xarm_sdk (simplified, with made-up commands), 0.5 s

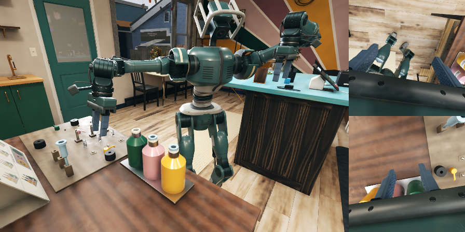R 410 -594 1033, 14 -19 -97, -83 -56 -1, 47. L 401 142 1194, 0 0 -100, 47 -88 0, 110. Base. Camera 984 -482 1307, -89 25 -38, 26 97 2
right.set_servo_cartesian([410.1, -593.6, 1033.4, -179.4, -13.7, -56.4])
right.set_gripper_position(362)
left.set_servo_cartesian([400.6, 142.2, 1194.2, -179.9, 0.0, 27.9])
left.set_gripper_position(850)
base.move(0.0, 0.0, 0.0)

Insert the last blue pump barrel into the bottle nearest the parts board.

right.set_servo_cartesian([356.8, -726.2, 1013.2, -179.6, -12.3, -80.1])
left.set_servo_cartesian([400.6, 142.1, 1194.1, -179.8, 0.0, 27.9])
